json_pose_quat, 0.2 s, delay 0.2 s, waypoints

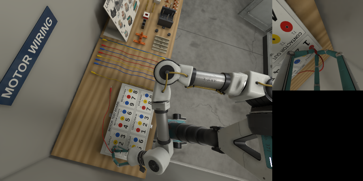R 592 113 90, 66 9 -74, 73 14 67, 10, tips 0 -20 200, 6 1 196, -8 1 196. Base. Camera 565 -60 847, -10 -25 -96, -99 -7 12
{"arm": {"position": [0.592, 0.113, 0.090], "rotation": [0.241, 0.601, 0.715, 0.266], "gripper": 0.010, "thumb": [0.000, -0.020, 0.200], "index": [0.006, 0.001, 0.196], "middle": [-0.008, 0.001, 0.196]}, "base": [0.000, 0.000, 0.000]}

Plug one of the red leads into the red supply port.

{"arm": {"position": [0.591, 0.113, 0.082], "rotation": [0.241, 0.601, 0.715, 0.264], "index": [-0.007, -0.001, 0.191], "middle": [0.007, -0.001, 0.191]}}
